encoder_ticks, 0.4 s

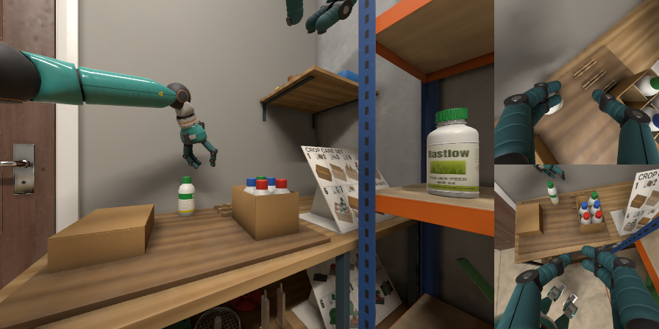R joints 124 44 -39 120 90 -100 154, 384 42 373, 47 42 -78, 66 -75 0, 15, tips 0 -16 145, 12 16 147, -12 16 147. L joints 96 82 -59 81 -100 69 -60, 679 412 203, 57 3 -82, 9 -100 3, 46, tips 0 32 146, 12 -31 147, -12 -31 146. Torso joints 415. Base. Head 23 0. Camera 183 35 199, 92 39 0, 39 -92 0
3464,2551,1599,3408,3067,914,3802,15,0,-16,145,12,16,147,-12,16,147,3145,2976,1375,2966,913,2833,1369,46,0,32,146,12,-31,147,-12,-31,146,415,0,0,2048,2307,2049

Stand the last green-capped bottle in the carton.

3464,2552,1599,3408,3067,913,3802,15,0,-16,145,12,15,147,-12,15,147,3085,3054,1394,2952,969,2786,1273,46,0,32,146,12,-31,147,-12,-31,146,415,0,0,2048,2307,2048
